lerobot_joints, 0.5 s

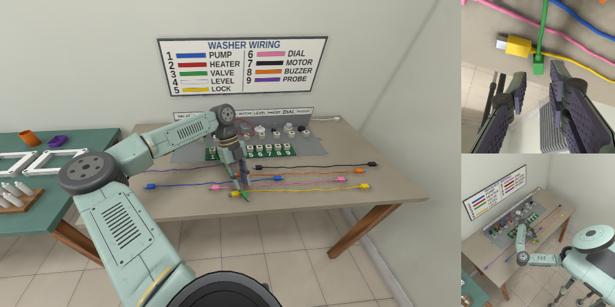R joints -49 96 89 102 55 93 -82, 627 -79 60, -43 -24 -87, 48 -88 1, 25. Torso joints 599. Base. Head -5 42. Camera 239 -7 553, 74 -6 -67, -9 -100 0
{"j1.pos": -48.9, "j2.pos": 96.3, "j3.pos": 89.3, "j4.pos": 102.1, "j5.pos": 54.8, "j6.pos": 93.2, "j7.pos": -82.4, "grip.pos": 21, "t1.pos": 599.2, "forward.pos": 0.0, "left.pos": 0.0, "turn_left.pos": 0.0, "pan.pos": -5.0, "tilt.pos": 41.9}

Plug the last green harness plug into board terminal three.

{"j1.pos": -49.2, "j2.pos": 94.0, "j3.pos": 91.4, "j4.pos": 104.2, "j5.pos": 57.2, "j6.pos": 90.9, "j7.pos": -83.1, "grip.pos": 21, "t1.pos": 596.9, "forward.pos": 0.0, "left.pos": 0.0, "turn_left.pos": 0.0, "pan.pos": -5.1, "tilt.pos": 41.9}
